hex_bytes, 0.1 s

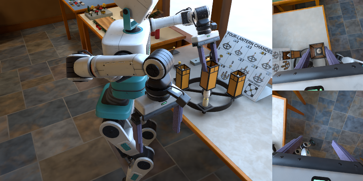R 40 557 518, 0 100 0, -85 0 -53, 128. L 332 626 1032, 19 91 -37, -89 0 -46, 57. Base. Camera 1701, -3 59 81, 100 5 0

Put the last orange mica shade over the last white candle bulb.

8008008008008008000007A28078E3800800800A10800800800
